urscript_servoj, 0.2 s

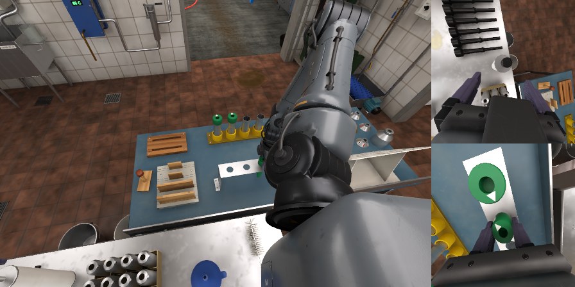R joints 36 116 -119 118 -9 -7 68, 3 -555 175, 0 0 -100, -19 98 0, 39. L joints 45 -15 -18 77 7 -98 14, 667 -1 425, 40 -14 -90, -7 -99 12, 94. Torso joints 630. Base. Head -83 54. Camera 169 -73 934, 7 -59 -80, -99 -12 0
servoj([0.6267, 2.0169, -2.0791, 2.0659, -0.1598, -0.1276, 1.1871]) # right
rq_move(150) # right
servoj([0.7796, -0.2554, -0.3158, 1.3406, 0.1295, -1.7138, 0.2390]) # left
rq_move(0) # left
set_torso([0.630])
set_base([0.000, 0.000, 0.0000])
set_head([-1.4471, 0.9348])

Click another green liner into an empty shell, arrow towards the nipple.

servoj([0.5903, 2.1183, -2.0068, 2.1327, -0.2083, -0.0982, 1.1536]) # right
rq_move(157) # right
set_base([0.000, 0.000, -0.0002])
